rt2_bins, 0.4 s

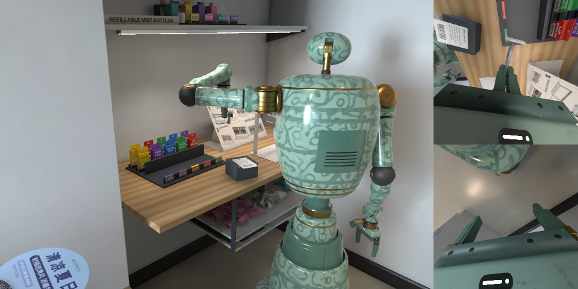R 88 -311 467, 0 0 -100, 98 18 0, 110. L 378 371 1074, 0 -4 -100, 93 36 -1, 4. Base. Camera -1273 557 1500, 94 -8 -33, -9 -100 1

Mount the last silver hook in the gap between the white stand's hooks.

0 128 128 128 128 128 128 0 165 51 162 130 129 222 255 128 128 128
